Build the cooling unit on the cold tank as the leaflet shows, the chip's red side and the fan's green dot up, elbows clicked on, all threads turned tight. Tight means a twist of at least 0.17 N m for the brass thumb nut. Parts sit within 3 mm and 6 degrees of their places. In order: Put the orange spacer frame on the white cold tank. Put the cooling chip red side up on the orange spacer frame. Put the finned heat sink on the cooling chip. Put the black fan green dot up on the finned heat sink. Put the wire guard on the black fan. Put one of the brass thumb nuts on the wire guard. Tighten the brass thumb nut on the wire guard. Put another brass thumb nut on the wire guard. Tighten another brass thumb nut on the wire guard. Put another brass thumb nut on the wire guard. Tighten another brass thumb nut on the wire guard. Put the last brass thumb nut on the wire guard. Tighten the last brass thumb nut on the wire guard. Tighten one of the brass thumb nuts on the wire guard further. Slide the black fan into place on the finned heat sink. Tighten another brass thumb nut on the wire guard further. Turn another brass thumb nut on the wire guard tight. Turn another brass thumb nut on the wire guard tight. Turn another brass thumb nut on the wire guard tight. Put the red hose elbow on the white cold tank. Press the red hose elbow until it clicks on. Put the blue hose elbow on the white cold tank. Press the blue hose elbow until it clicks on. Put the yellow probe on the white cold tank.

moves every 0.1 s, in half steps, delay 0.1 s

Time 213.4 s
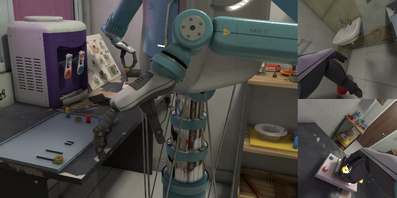C518 R474579646500600501598501481021t513528624i524565625m506564625e466522580 L495560373500600500590500543096t515512623i521394624m504394625e590511377

R499500498499406498500i500501500
R500500500499396498500i500499500e561566424
R500500500500392500500
R500500500498390501500
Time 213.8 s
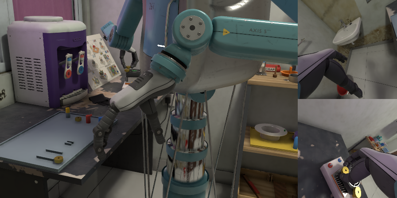C518 R473579646500600500590500544024t514527624i524566625m506566625e474535565 L495560373500600500590500543096t515512623i521394624m504394625e590511377

R500500500500390500500e601534461
R501500502501390502500
R501500502499392503500
R502500503498392501500
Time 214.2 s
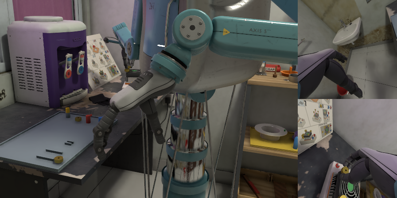C518 R473579646501600500529500596023t515527624i524566625m506566625e494543556 L495560373500600500590500543096t515512623i521394624m504394625e590511377

R502500503500390500500
R504500502499390503500
R502500503498392504500
R502498503498392501500e566440577
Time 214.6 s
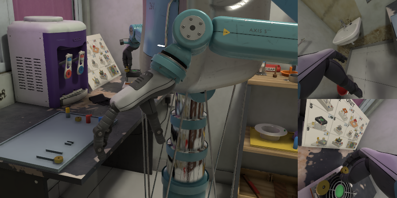C518 R473579646501600500451500587024t515527624i524566625m506566625e519539563 L495560373500600500590500543096t515512623i521394624m504394625e590511377

R502498503498390501500i500501500
R499498503498390504500m500501500e501442589
R499498503497392502500t500499500
R498498504498394501500
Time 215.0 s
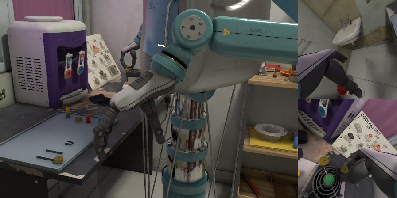C518 R474580646501600500403501525024t515527624i524566625m506566625e527526579 L495560373500600500590500543096t515512623i521394624m504394625e590511377

R499496503501408502500i500501500m500501500
R498496501501428502500
R500498500500460500500
hold
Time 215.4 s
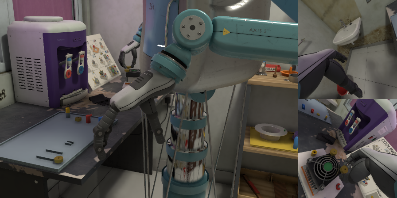C518 R473579647500600500409500459026t515526624i524567625m506567625e516515595 L495560373500600500590500543096t515512623i521394624m504394625e590511377

hold
hold
Rt501506500i500496500m500496500
R499500498500504500500
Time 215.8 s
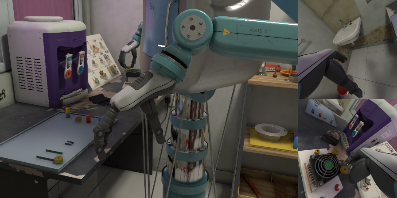C518 R473579647500600500411500454026t515526624i524567625m506567625e515514597 L495560373500600500590500543096t515512623i521394624m504394625e590511377

R498500497500510500500i500496500m500496500
R499500498500516500500t500501500i499500500m500501500
R499502498500530500500t501506498i499499499m500499499
R500502500500548500500t502511497i499496499m500497499
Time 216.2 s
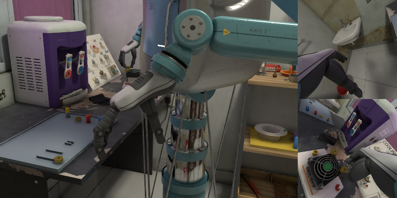C518 R473579646500600500407500463021t515529625i524565625m506564625e517516595 L495560373500600500590500543096t515512623i521394624m504394625e590511377

R500502500500572500500t502514496i499494498m500495498
R499500498500592500500e547552424
R498500497500602500500i499494499m500496499
R496500498501604502500e518552418
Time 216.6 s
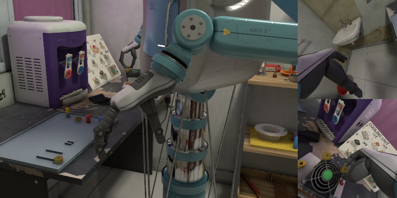C518 R474579646501600500402501518017t513531624i523564625m506562624e526524584 L495560373500600500590500543096t515512623i521394624m504394625e590511377

R496500498501602502500
R496500498501602502500t505513497e464556426
R494500499500604500500
R494500499500604500500
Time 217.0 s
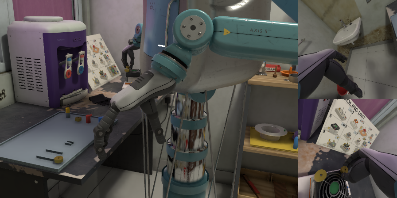C518 R474579646500600499441501580017t512531624i523563625m506562624e526534567 L495560373500600500590500543096t515512623i521394624m504394625e590511377

R496500500502604499500
R496500500502604499500
R496500500502604499500
R496500500500604500500
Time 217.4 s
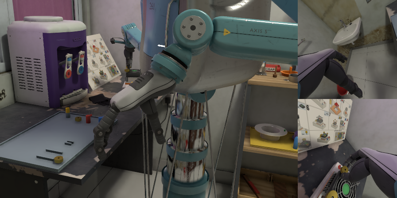C518 R474579646500600499513501599017t512531624i523563625m506562625e506543558 L495560373500600500590500543096t515512623i521394624m504394625e590511377

R496500500499604498500
R495500503501604497500
R497500502501604497500t506513496i499494498
R497500502500602500500
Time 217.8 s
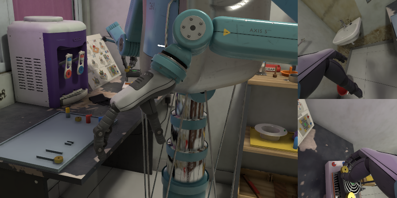C518 R474579645499600500578501563017t513531624i523564625m506562625e482540560 L495560373500600500590500543096t515512623i521394624m504394625e590511377

R498500504499602498500
R498500504499600498500
R499498503499586498500
R499498503500568500500
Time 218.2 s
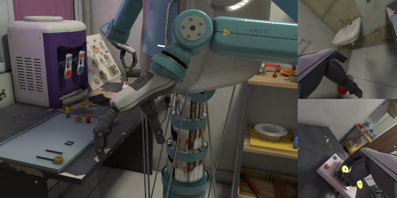C518 R473580645499600500600501495017t513531624i523564625m506562625e468528574 L495560373500600500590500543096t515512623i521394624m504394625e590511377

R499498503500538500500
R499498503499514498500
hold
R502498503500500500500
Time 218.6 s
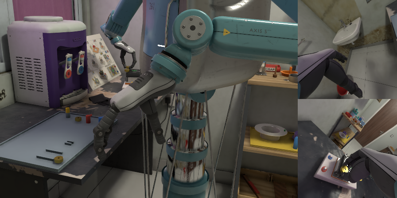C518 R473579645500600500596500471017t514531624i523564625m507562625e466520583 L495560373500600500590500543096t515512623i521394624m504394625e590511377

Rt505512497i499493498
hold
Rt504509498i499495499m500497499
R503500505500498500500t501503499i500498499m500499499
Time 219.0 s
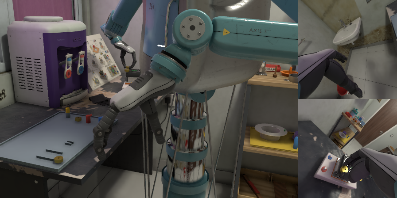C518 R473579645500600500596500471017t514531624i523564625m506562625e466520583 L495560373500600500590500543096t515512623i521394624m504394625e590511377

R504500507500494500500t499500500i500501500m500501500
R504498507500484500500t500499500i500502500m500502500
R501498506502472499500t501499500i500503500m500502500
R502500503500448500500t501499500i500503500m500502500
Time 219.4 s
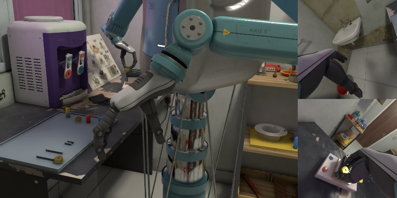C518 R474579646500600500598500479021t513528625i523565625m506564625e466521582 L495560373500600500590500543096t515512623i521394624m504394625e590511377

R500502500500424500500t501499499i500501500
R500500500500406500500t501500499m500501500
R499500498500396500500i500499500e564566425
R502500499500392500500
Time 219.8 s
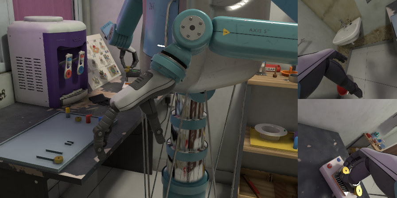C518 R473579646500600500593501536024t514527624i523567625m506566625e471532569 L495560373500600500590500543096t515512623i521394624m504394625e590511377

R502502499500392500500
R500500500500392500500
R501500502500390500500e612522480
R501500502501390502500
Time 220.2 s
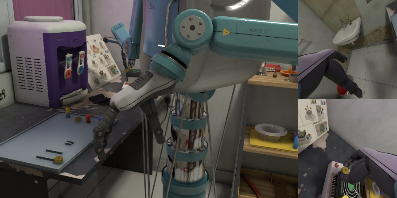C518 R473579646501600500539500592024t515527624i523567625m506566625e489542557 L495560373500600500590500543096t515512623i521394624m504394625e590511377

R501500502499390503500
R499500503498392501500t499501500
R502500503498392501500
R502500503499390503500
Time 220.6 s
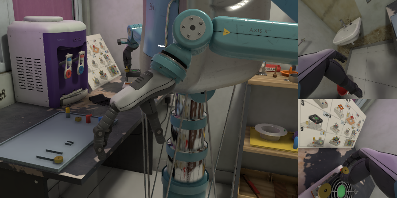C518 R473580646502600500460501592024t514527624i523567625m506566625e514541560 L495560373500600500590500543096t515512623i521394624m504394625e590511377

R502498503498390504500e563438576
R500498504497392502500
R499498503498392501500t500500501m500501500
R500498504499390503500e469444590
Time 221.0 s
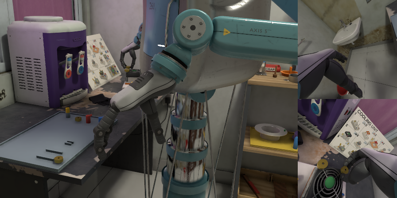C518 R474580646501600500406501534024t514527624i523567625m506566625e528529575 L495560373500600500590500543096t515512623i521394624m504394625e590511377

R499498503499392503500t501499500
R498498501498408501500
R498498501500430500500i500501500
R501496502500460500500
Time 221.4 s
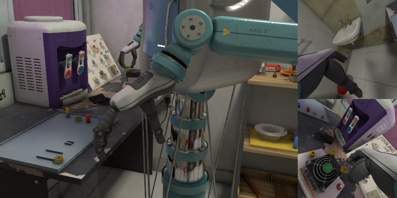C518 R473579647500600500407500464025t515527624i523567625m506567625e519517593 L495560373500600500590500543096t515512623i521394624m504394625e590511377

hold
R500500500
hold
hold
hold
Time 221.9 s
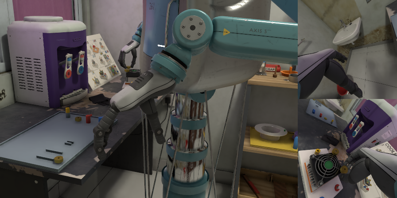C518 R473579647500600500412500453026t515526624i523567625m506567625e514514597 L495560373500600500590500543096t515512623i521394624m504394625e590511377

R499500498500502500500t500504500i500496500m500496500
R498500497500504500500
R499500498500508500500i500496500
R500500500500514500500t501499500i500496500m500497500
R500502500500530500500t501504499i500499500m500499500
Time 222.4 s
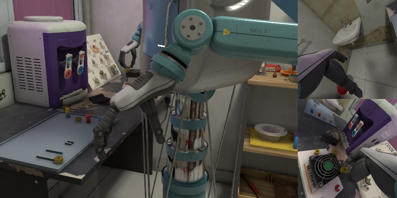C518 R473579646500600500410500456020t514528624i524564625m506563625e515514596 L495560373500600500590500543096t515512623i521394624m504394625e590511377

R500502500500550500500t502509498i500497499m500498499
R502502499502574499500t502514496i499496498m500496498
R501500497500592500500t502512497i499495498
R499500498501600502500t503512497i499494498m500495498e539552419
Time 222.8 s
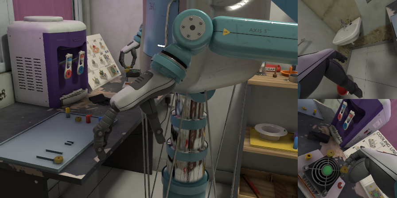C518 R473579647501600500400501490018t514530624i524564625m506562624e524520588 L495560373500600500590500543096t515512623i521394624m504394625e590511377

R496500498501602502500
R496500498501602502500e495552423
R496500498500602500500m499496499
R496500498500604500500e437556433
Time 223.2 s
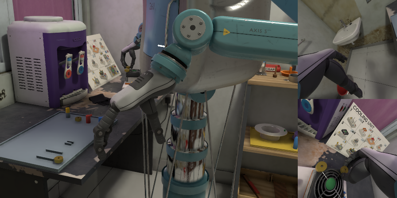C518 R474580646501600500420501560017t513530624i524563625m507561624e529531572 L495560373500600500590500543096t515512623i521394624m504394625e590511377

R494500499502604499500
R494500499502604499500
R496500500500604500500
R496500500500604500500
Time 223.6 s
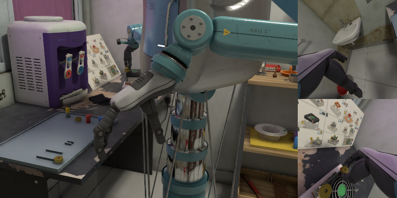C518 R474580646500600499484501599017t513530624i524563625m506561625e513541559 L495560373500600500590500543096t515512623i521394624m504394625e590511377

R496500500502602499500t506512497
R496500500501602497500
R497498502499604498500
R495500503499604498500
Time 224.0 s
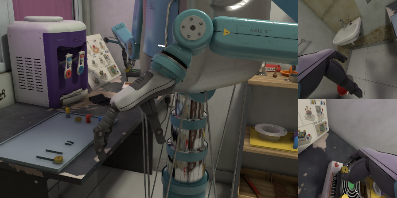C518 R474580646499600500556501583017t513530624i524563625m506561625e489542558 L495560373500600500590500543096t515512623i521394624m504394625e590511377

R495500503499604498500
R498498504499602498500
R498498504499600498500
R498498504501586497500
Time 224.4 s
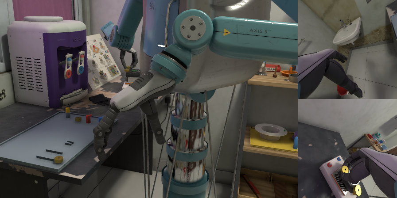C518 R473580645499600500598501521017t514530624i524563625m506561625e471532570 L495560373500600500590500543096t515512623i521394624m504394625e590511377

R499498503499566498500
R499498503500538500500
hold
hold
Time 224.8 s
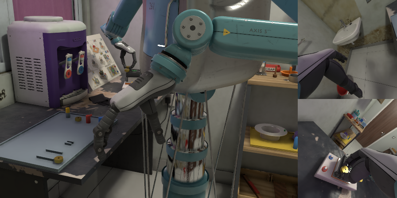C518 R473580645500600500596500473017t514531624i524563625m506561625e466521582 L495560373500600500590500543096t515512623i521394624m504394625e590511377

hold
R501498506500498500500t502506499i499497499m500498499
R501498506500494500500t499500500i500499500m500500501
R501498506500484500500t500499500i500501500m500501500
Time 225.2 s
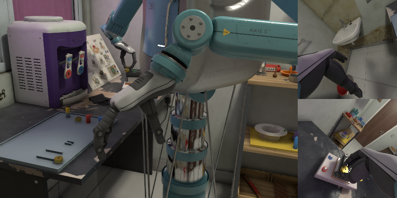C518 R473580645500600500596500472017t514530624i524564625m506561625e466520583 L495560373500600500590500543096t515512623i521394624m504394625e590511377

R501498506500472500500t501499500i500502500m500502500
R500500504499448498500t501498500i500502500m500502499
R499500503497424499500
R499500498498406501500e548570426
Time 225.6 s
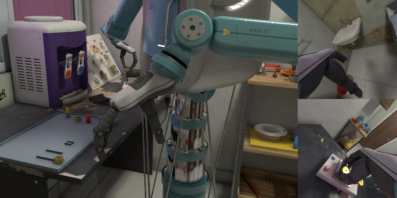C518 R474580646500600501600500493022t513528624i524565625m506564625e467525577 L495560373500600500590500543096t515512623i521394624m504394625e590511377

R499500498500396500500
R500500500500392500500
R500500500500390500500m500502500
R500500500500390500500
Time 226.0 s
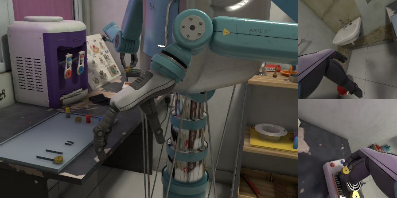C518 R473580646500600499578500563023t514527624i524566625m506565625e480539562 L495560373500600500590500543096t515512623i521394624m504394625e590511377

R501500502501392502500e615518481
R501500502499392503500t501500500
R501500502498392501500
R501498502500390500500
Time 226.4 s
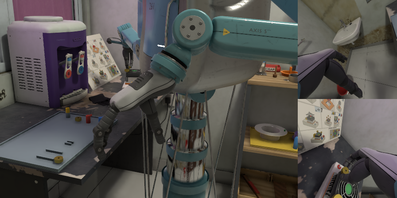C518 R473580646501600500508500600024t514527624i524566625m506566625e503543557 L495560373500600500590500543096t515512623i521394624m504394625e590511377

R502500503499390503500
R502500503499392503500
R502498503498392501500e559438576
R502498503498392501500
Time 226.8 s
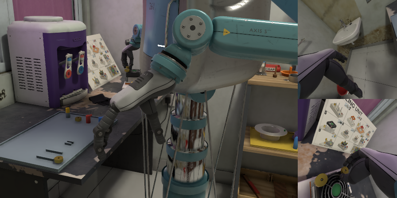C518 R473580646501600500434500575025t515526624i524566625m506566625e526535567 L495560373500600500590500543096t515512623i521394624m504394625e590511377

R500498504497390502500e493444587
R499498503498390501500i500501500
R497496502499394503500
R499496503498408501500m501501500
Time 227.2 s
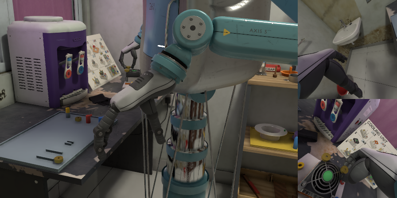C518 R474580646501600500400501504025t515527624i524566625m506566625e526523585 L495560373500600500590500543096t515512623i521394624m504394625e590512377

R499498503500428500500
R498498501500460500500
R500498500500486500500
hold
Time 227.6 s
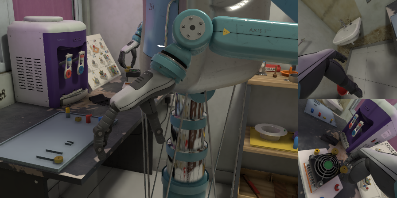C518 R473579647500600500411500453025t515527624i524567625m506567625e515513597 L495560373500600500590500543096t515512623i521394624m504394625e590512377

hold
R499502498500502500500t500502500i500498500m500499500
R498502497500506500500t500504500i500496500m500496500
R498500497500510500500t500504500
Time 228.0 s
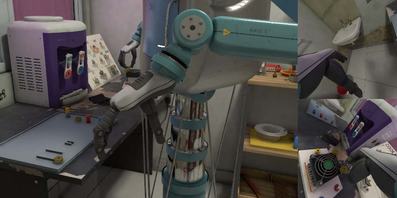C518 R473579647500600500412500453025t515527624i524567625m507567625e514513597 L495560373500600500590500543096t515512623i521394624m504394625e590512377

R499500498500514500500t500499500i500496500
R500500500500530500500i500496500m500496501
R500502500500548500500t501504499i500499500m499500500
R500502500502572499500t502511498i499498499m500498499
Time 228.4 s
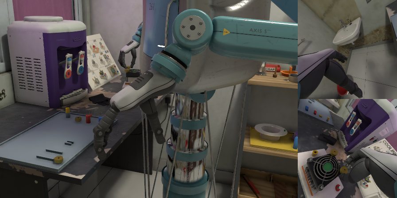C518 R473579646500600500406500465021t514527624i524563625m507563625e518516594 L495560373500600500590500543096t515512623i521394624m504394625e590512377

R500502500500592500500t502514497i499496498m500497498
R499500498500602500500i499495498e541550418
R498500497500604500500i499494498
R496500498501602502500t503512497i499493498m500496499e497552422
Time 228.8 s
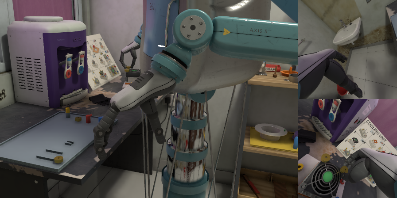C518 R474579646501600500403501526017t513530624i524563625m506562624e529525580 L495560373500600500590500543096t515512623i521394624m504394625e590511377

R496500498501602502500t504512497
R496500498501602502500
R494500499500604500500e415554442
R496500500500604500500
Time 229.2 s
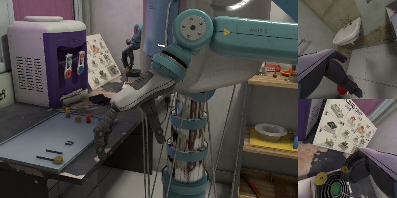C518 R474579646500600499447501585017t512530624i524563625m507562625e525536565 L495560373500600500590500543096t515512623i521394624m504394625e590511377

R496500500502604499500
R496500500501604497500
R496500500499604498500t506513497m499496498
R496500500499602498500
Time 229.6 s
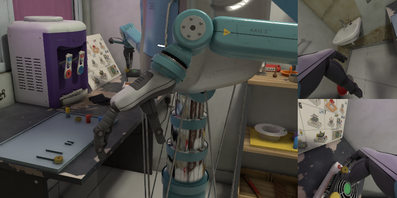C518 R474580646499600500521501598017t512530624i524562625m507562625e502543558 L495560373500600500590500543096t515512623i521394624m504394625e590511377

R496500500501602497500
R497500502501604497500
R497500502499604498500
R498500501499602498500
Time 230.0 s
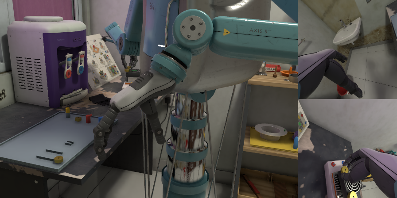C518 R473580646499600500583501556017t513530624i524563625m506562624e479538563 L495560373500600500590500543096t515512623i521394624m504394625e590511377

R499500503499600498500
R499500503499586498500
R498500501499566498500
R498498501500538500500
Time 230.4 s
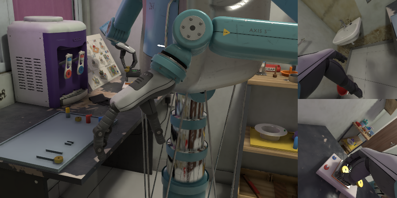C518 R473580646500600500599500489017t513530624i524563625m506562624e467525578 L495560373500600500590500543096t515512623i521394624m504394625e590511377

R498498501498514501500
hold
hold
R501500502500498500500t504509498i499494499m500497499
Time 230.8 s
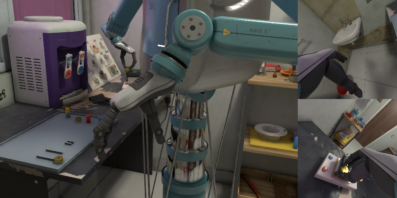C518 R473580646500600500596500472017t514531624i524563625m506562624e467520583 L495560373500600500590500543096t515512623i521394624m504394625e590511377

R502500503500494500500t501503500i500498500m500499500
R502500503500484500500t500499500i500501500m500501500
R501500502500472500500t500499500m500501500
R501500502500450500500t500499500i500502500m500502500
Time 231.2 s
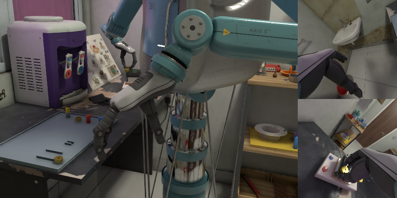C518 R473580646499600500597501477019t513529625i524564625m505562625e467522581 L495560373500600500590500543096t515512623i521394624m504394625e590511377

R498502501499426498500t501499500i500503500m500502500
R499502498499406498500i500502500m500502500e550568429
R499500498500396500500
R500500500500390500500
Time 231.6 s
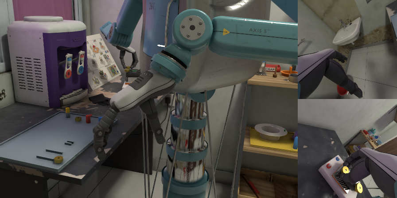C518 R473580646500600500596500527023t514527625i524566625m505565625e473533569 L495560373500600500590500543096t515512623i521394624m504394625e590511377

R500500500500390500500t500499500
R500500500498392501500e604530464
R500500500498392501500i500501500m501501500
R501500502500390500500t501499500
